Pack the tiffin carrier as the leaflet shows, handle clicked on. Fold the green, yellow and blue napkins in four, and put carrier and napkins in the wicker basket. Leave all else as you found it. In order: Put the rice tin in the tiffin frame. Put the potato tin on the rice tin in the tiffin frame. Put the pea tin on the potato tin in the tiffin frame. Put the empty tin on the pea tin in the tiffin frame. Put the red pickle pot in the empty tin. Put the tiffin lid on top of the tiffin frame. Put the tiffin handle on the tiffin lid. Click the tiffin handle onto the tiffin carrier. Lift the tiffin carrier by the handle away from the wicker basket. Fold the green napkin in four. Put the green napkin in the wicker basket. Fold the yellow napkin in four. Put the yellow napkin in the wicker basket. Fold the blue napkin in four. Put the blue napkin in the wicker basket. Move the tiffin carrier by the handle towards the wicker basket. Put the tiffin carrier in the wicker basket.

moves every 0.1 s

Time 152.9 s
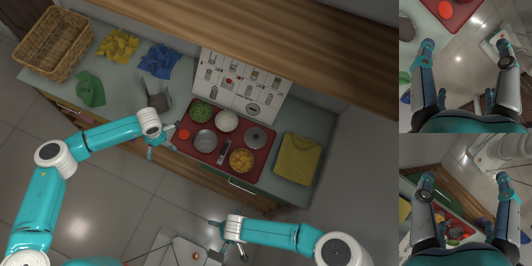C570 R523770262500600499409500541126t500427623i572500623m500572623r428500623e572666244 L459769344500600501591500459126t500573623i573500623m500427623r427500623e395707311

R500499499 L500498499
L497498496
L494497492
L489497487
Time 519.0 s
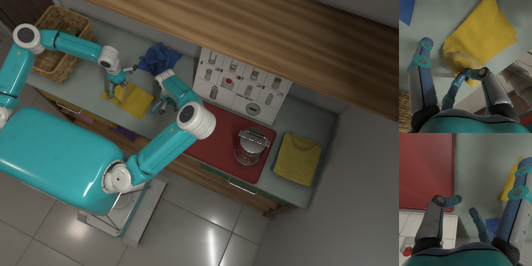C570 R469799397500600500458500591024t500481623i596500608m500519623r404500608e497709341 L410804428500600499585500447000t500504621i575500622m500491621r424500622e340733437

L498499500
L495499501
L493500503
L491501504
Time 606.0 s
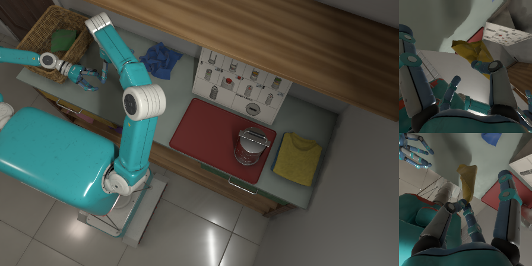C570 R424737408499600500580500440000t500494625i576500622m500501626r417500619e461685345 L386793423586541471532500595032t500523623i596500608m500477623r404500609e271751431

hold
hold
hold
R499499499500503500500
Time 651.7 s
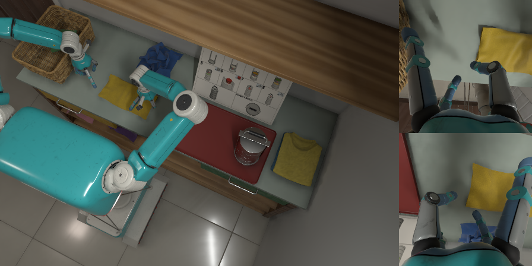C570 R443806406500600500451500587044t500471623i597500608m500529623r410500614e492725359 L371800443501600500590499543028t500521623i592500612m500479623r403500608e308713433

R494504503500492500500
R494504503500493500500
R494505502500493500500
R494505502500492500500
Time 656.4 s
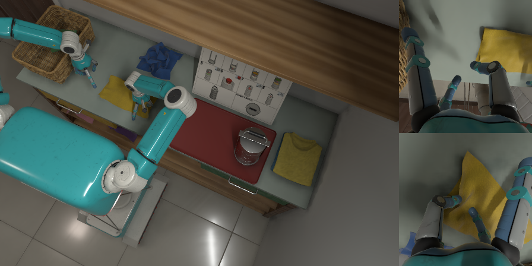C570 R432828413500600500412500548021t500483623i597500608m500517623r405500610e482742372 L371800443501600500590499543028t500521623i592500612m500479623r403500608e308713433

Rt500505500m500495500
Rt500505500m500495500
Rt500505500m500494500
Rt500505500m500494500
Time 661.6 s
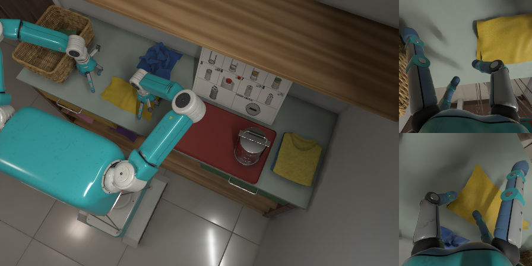C570 R441814408500600500412500548044t500471623i592500612m500529624r407500611e490732364 L375804441500600500599500515036t500525623i592500612m500475623r403500608e312715435

R509487493 L505504496500509500500
R510488493 L506504496500508500500
R510488493500501500500 L506505496500508500500
R510489493500502500500 L505505496500509500500
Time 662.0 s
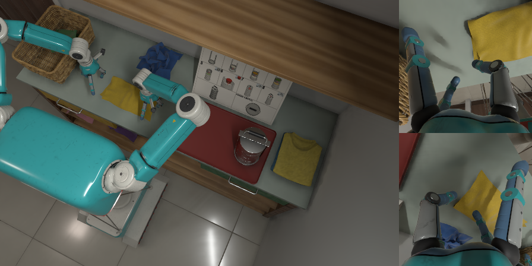C570 R445810405500600500413500549044t500471623i592500612m500529624r407500611e494729359 L378807440499600500600501502036t500525623i592500612m500475623r403500608e315717436

R511490492500503500500 L505504496500509500500
R512490492500505500500 L505504496500508499500
R512491491499505500500 L506504496500508499500
R511492491499505500500 L506505497500509500500
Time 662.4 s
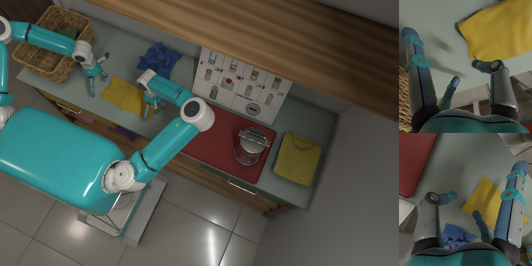C570 R450806402500600500416500555044t500471623i592500612m500529624r407500611e498727354 L380809438500600500599500489036t500525623i592500612m500475623r403500608e317719437

R512493491500506500500e506493488 L506505497500509500500
R512493491500506500500 L505506496500508500500
R512492491500505500500 L505507496500508500500
R512491491500505500500 L505508496500508500500
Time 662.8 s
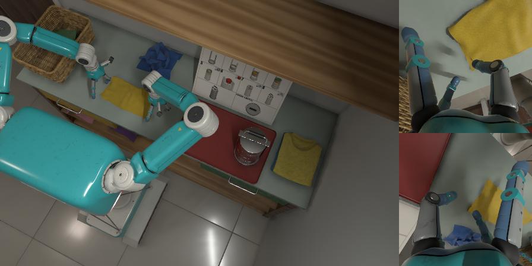C570 R456803398500600500421500561044t500471623i592500612m500529624r407500611e501725348 L383813437499600500597501476036t500525623i592500612m500475623r403500608e320722437

R513492491500505500500 L506509495500509500500
R512492491500505500500 L506510496500509500500
R511493492500505500500 L505509496500507500500
R509494493500504499500 L504508496500506500500e508503500
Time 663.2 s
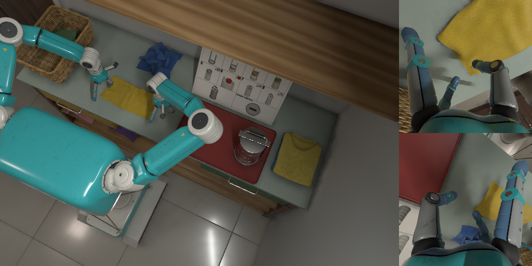C570 R461801395500600500426500567044t500471623i592500612m500529624r407500611e504724342 L385817436499600500594501465036t500525623i592500612m500475623r403500608e324725438

R508495494500503499500 L504507497500506499500
R506495495500503500500 L503505498501505499500
R504496496 L502503498501503500500
R503496497500501500500 L501502498500502500500
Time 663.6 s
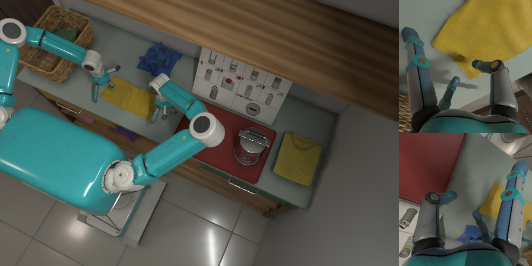C570 R463799393500600500428500570044t500471623i592500612m500529624r407500611e505723338 L387820435500600500591501459036t500525623i592500612m500475623r403500608e326726438

hold
R500498499
L500499499500500500500
hold
hold
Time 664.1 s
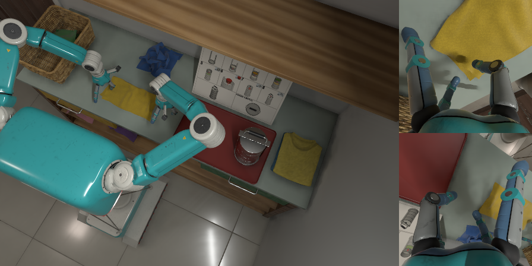C570 R464799393500600500428500570044t500471623i592500612m500529624r407500611e505723338 L387820435500600500591500458036t500525623i592500612m500475623r403500608e327727438

L499502498500501500500
L499505496500502500500
L499508495500503500500
L499510495500503500500
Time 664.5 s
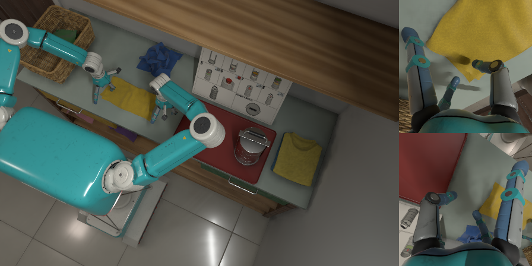C570 R464799393500600500428500570044t500471623i592500612m500529624r407500611e505723338 L387823434500600500590500456036t500525623i592500612m500475623r403500608e327728439

L499509496500503500500
L499505496
L499502498
hold
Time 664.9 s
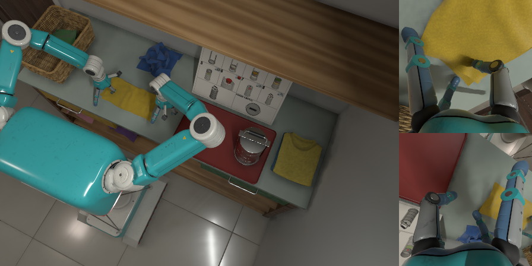C570 R464799393500600500428500570044t500471623i592500612m500529624r407500611e505723338 L386826433500600500589500454036t500525623i592500612m500475623r403500608e328730439

hold
hold
L500501499
L501504498
L501505498
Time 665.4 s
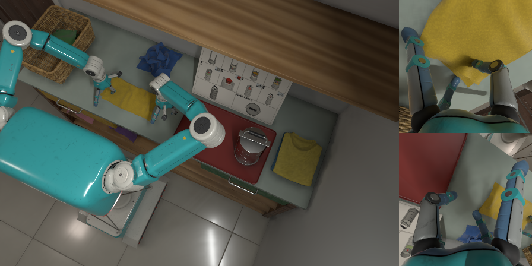C570 R464799393500600500428500570044t500471623i592500612m500529624r407500611e505723338 L387827432500600500589500454036t500525623i592500612m500475623r403500608e329731439

L500504499
hold
Lt500501501
hold
Lt500499500m500504499r501500501
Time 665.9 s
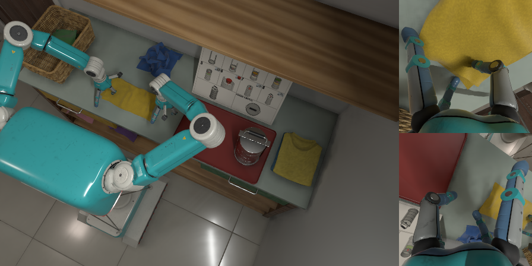C570 R464799393500600500428500570044t500471623i592500612m500529624r407500611e505723338 L387828432500600500589500454036t500524623i592500612m500475623r403500608e329731439

Lt500493498i502500498m500512496r503500503
L500502499500500500500t500485493i501500500m500524489r505500504
L501501499t500476487i498500502m500532480r505500504
L501500499t500478487i496500503m500528480r505500504
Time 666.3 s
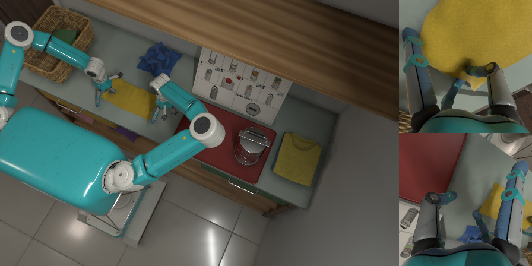C570 R464799393500600500428500570044t500471623i592500612m500529624r407500611e505723338 L387828432500600500589500454000t500509616i591500613m500496613r408500612e329732439

L502499498t500486492i495500504m500517488r505500504
L502498498i495500504m500516490r505500504
L502498498t500487492i496500503m500517489r506500504
L503498499t500484490m500520487r506500504
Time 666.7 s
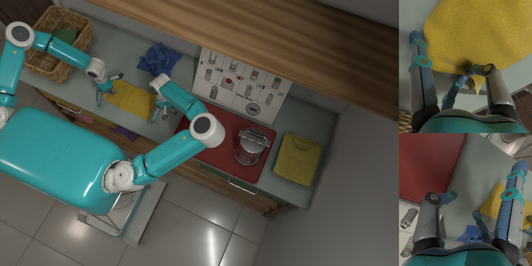C570 R464799393500600500428500570044t500471623i592500612m500529624r407500611e505723338 L388828431500600500589500454000t500509618i586500617m500497614r414500616e330732439

L503499498t500481489m500521486r506500504
L502499498t500480488m500521485r506500503
L502499498t500479487m500523483
L502500498t500478485m500524481
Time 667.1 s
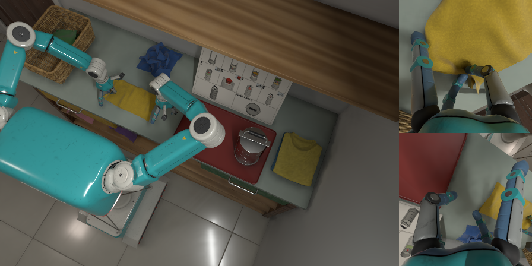C570 R464799393500600500428500570044t500471623i592500612m500529624r407500611e505723338 L389828431500600500589500454000t500508621i585500617m500497617r421500620e331732439

L503500497t500478484m500525480r504500502
L503500497m500526479r504500502
L503501497t500478483
L503501497
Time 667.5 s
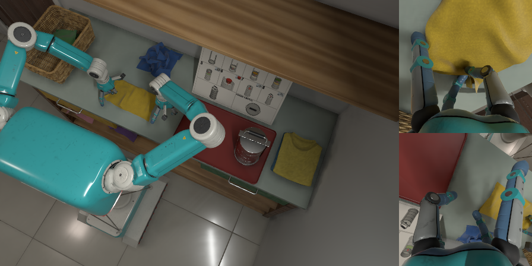C570 R464799393500600500428500570044t500471623i592500612m500529624r407500611e505723338 L390828431500600500589500454000t500507621i585500617m500496618r424500622e332732439

hold
L501501498m500527477
hold
R500499499
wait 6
R501498499 L502499498
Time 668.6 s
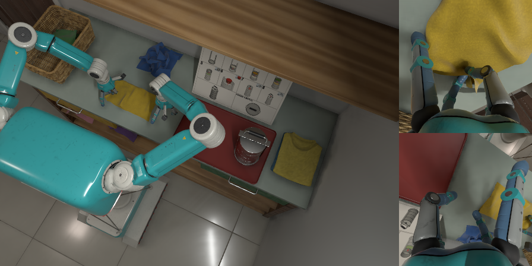C570 R464799392500600500428500570044t500471623i592500612m500529624r407500611e505723338 L391828430500600500589500454000t500507621i585500617m500496618r424500622e333732439

R503498498 L503498497
R505497497 L504496497
R506496496 L505494497
R508495496 L506491496
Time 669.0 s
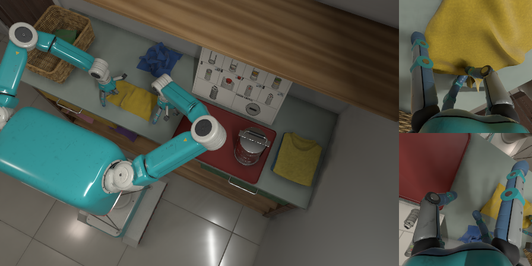C570 R466798391500600500428500570044t500471623i592500612m500529624r407500611e506723336 L393826429500600500589500454000t500508621i585500617m500496618r424500622e334732438

R509495495 L507490496
R510495495 L507489496
R510495495 L506489496
R511495496 L506489496501500500500
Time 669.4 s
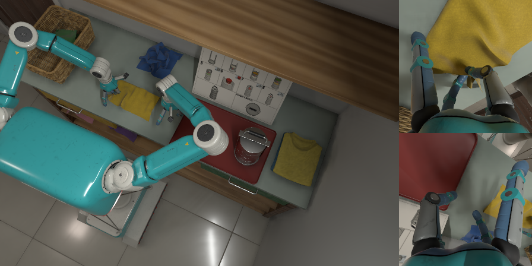C570 R471797390500600500428500570044t500471623i592500612m500529624r407500611e508723331 L396822428500600500589500454000t500508621i585500617m500496618r424500622e335730437

R511495496 L506489496501500501500
R511495496e502497491 L506488496
R510495495 L505488496501501501500
R510495496 L505488496501501502500
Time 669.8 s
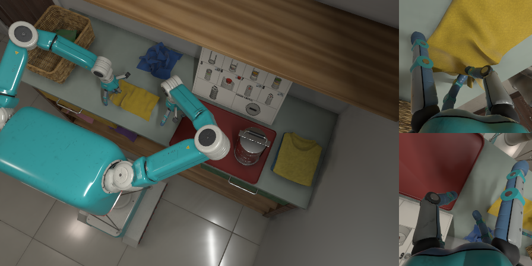C570 R475795388500600500428500570044t500471623i592500612m500529624r407500611e509722327 L398818426498600501588502453000t500508621i585500617m500496618r424500622e338727436

R511496495 L506489496501500502500
R511496496 L507490496501500502500
R510495496 L507490496501500502500
R509495496 L507491495501500502500
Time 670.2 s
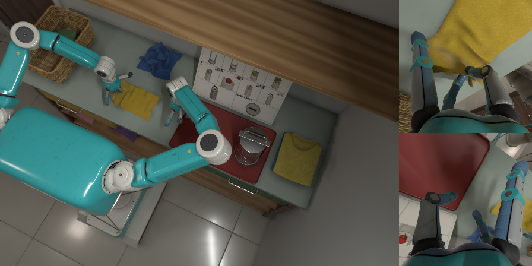C570 R480794387500600500428500570044t500471623i592500612m500529624r407500611e510722323 L401814425495600503588506453000t500508621i585500617m500496618r424500622e341725434

R508496496 L506492496
R507497497 L505494497501500501500
R505497498 L504495497501500501500
R504497498 L503495498501500501500
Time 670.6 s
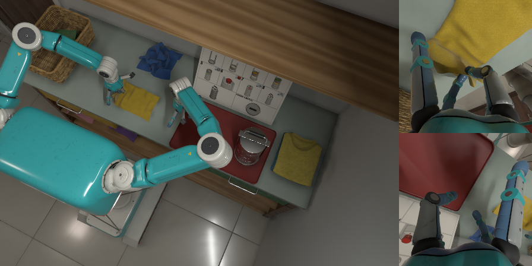C570 R483793386500600500428500570044t500471623i592500612m500529624r407500611e511723321 L403812423493600504588508453000t500508621i585500617m500496618r424500622e344724432

R503498498 L502496498
hold
L500498499
hold
hold
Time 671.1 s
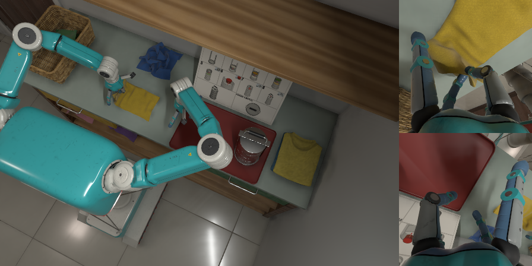C570 R484793385500600500428500570044t500471623i592500612m500529624r407500611e511723320 L404811423493600504588508453000t500508621i585500617m500496618r424500622e345724432

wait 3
L500499499
Le496514507
Le491527513
Le490531513
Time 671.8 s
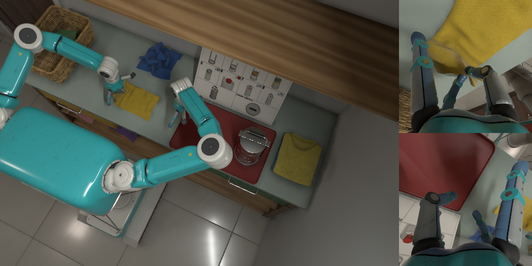C570 R484793385500600500428500570044t500471623i592500612m500529624r407500611e511723320 L404811423493600504588508453000t500508621i585500618m500496618r424500622e343729435

Le491531511
Le493532509
Re499497501 Le494534507
L501499499500500501500e497524504
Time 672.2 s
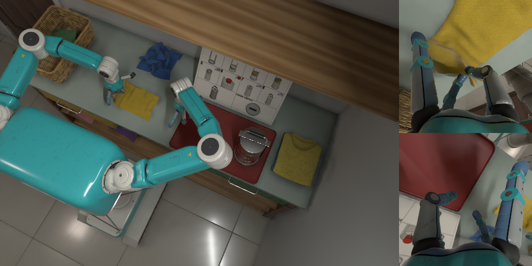C570 R484793385500600500428500570044t500471623i592500612m500529624r407500611e511723320 L404811423493600504588508453000t500508621i585500618m500496618r424500622e339743439

L503497498e503511500
L505497496501500502500e509502497
R500498499 L507496496
L509495495501500502500
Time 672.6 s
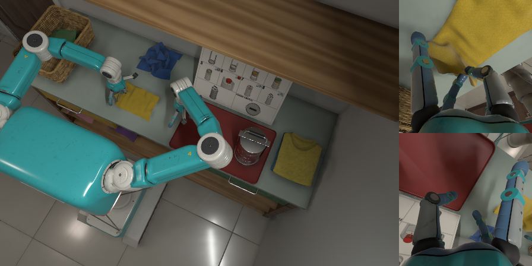C570 R484793385500600500428500570044t500471623i592500612m500529624r407500611e511721320 L406810422491599505588511454000t500508621i585500618m500496618r424500622e342745438

L510495494502500503500
L511495493502500504500
L511497493502500504500
L511498494502500503500
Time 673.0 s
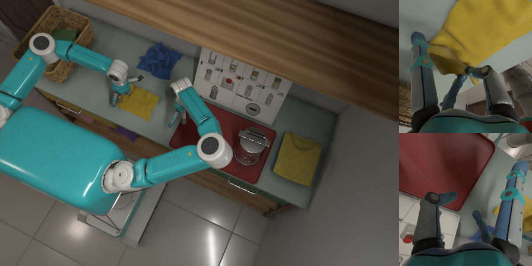C570 R484793385500600500428500570044t500471623i592500612m500529624r407500611e511722320 L411809420485599508587517454000t500508621i585500618m500496618r424500622e349744435

L512500494502500503500
L512501493502500504500
L512502493502500504500
L512503493502500503500
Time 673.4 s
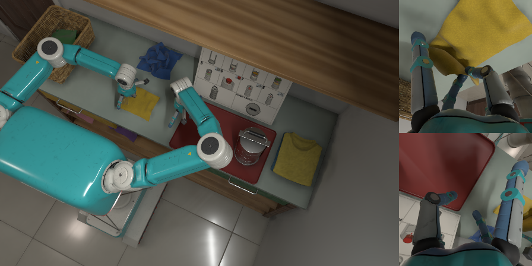C570 R484793385500600500428500570044t500471623i592500612m500529624r407500611e511722320 L416810417479597510586523455000t500508621i585500618m500496618r424500622e357745430

L511504493502500503500
L510505494502500504500
L509506494502500504500
L509507494502500503500
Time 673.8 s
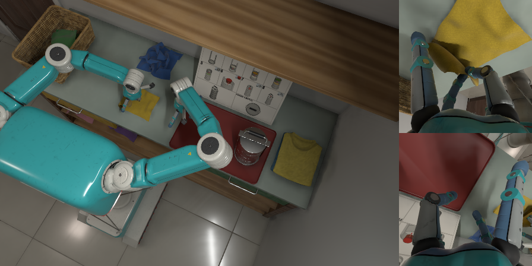C570 R484793385500600500428500570044t500471623i592500612m500529624r407500611e511722320 L421813415474596513585529456000t500508621i585500618m500496618r424500622e365747424

L509508495502500503500
L508508495502500503500
L506507495502500503500
L504506497
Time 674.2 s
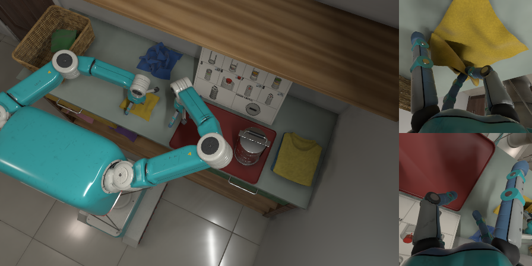C570 R484793385500600500428500570044t500471623i592500612m500529624r407500611e511722320 L424817413470594516583534457000t500508621i585500618m500496619r424500622e370750419

L503505498501500501500
L503504498501500501500
L502503498501500501500
hold
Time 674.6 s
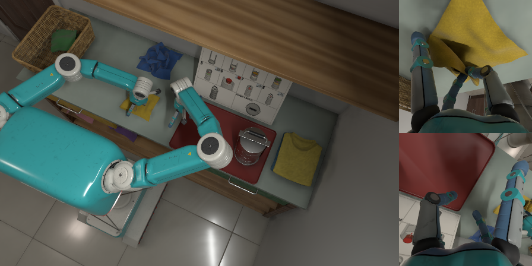C570 R484793385500600500428500570044t500471623i592500612m500529624r407500611e511722320 L425819412468593517583536457000t500508621i585500618m500496619r424500622e373751417

L500499499
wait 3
L500499499
L501499499
L502498498499500499500
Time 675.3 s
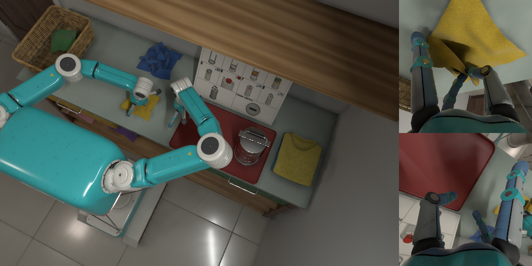C570 R484793385500600500428500570044t500471623i592500612m500529624r407500611e511722320 L425819412469593516583535457000t500508621i585500618m500496619r424500622e373752416

L503498498498500498500
L504498498498500497500
L505498497498500496500
L505498496499501496500
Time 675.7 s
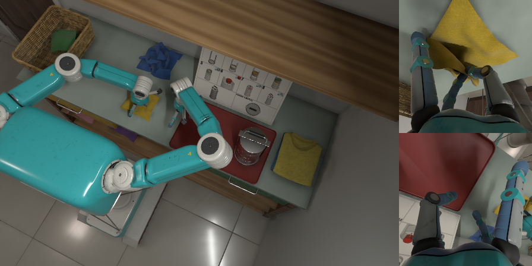C570 R484793385500600500428500570044t500471623i592500612m500529624r407500611e511722320 L427819411473595513584530456000t500508621i585500618m500496619r424500622e372752417

L505499497499501497500
L506501497498500497500
L506503496498500496500
L506504496499500497500
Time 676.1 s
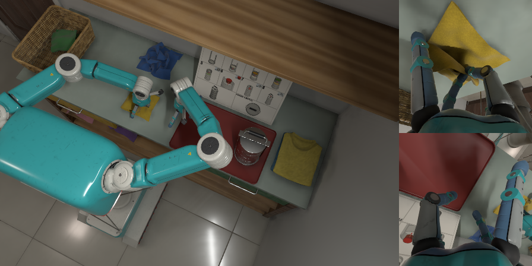C570 R484793385500600500428500570044t500471623i592500612m500529624r407500611e511722320 L430820410478597511585525454000t500508621i585500618m500496619r424500622e372752417

L505505496499500497500
L504505496
L503505498499500499500
L502505498499500499500
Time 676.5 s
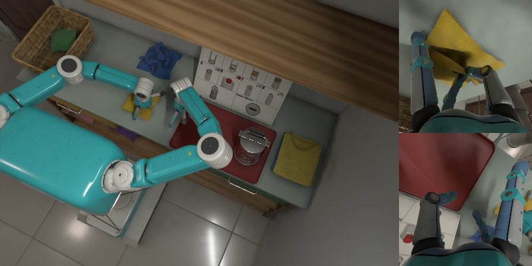C570 R484793385500600500428500570044t500471623i592500612m500529624r407500611e511722320 L432823409480598510586522454000t500508621i585500618m500496619r424500622e373754416

L502503498e500508500
L501502499500500499500
L501501499
hold
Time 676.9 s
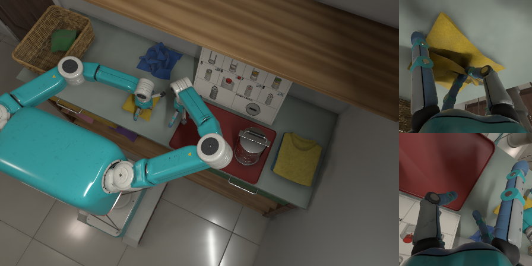C570 R484793385500600500428500570044t500471623i592500612m500529624r407500611e511722320 L433824409481598510586521454000t500508621i585500618m500496619r424500622e373757416

L500499499
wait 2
Lt500480485i501500499m500524480r498500499
Lt500491493i504500497m500510492r490500495
Lt500505500i507500495m500493502r486500492
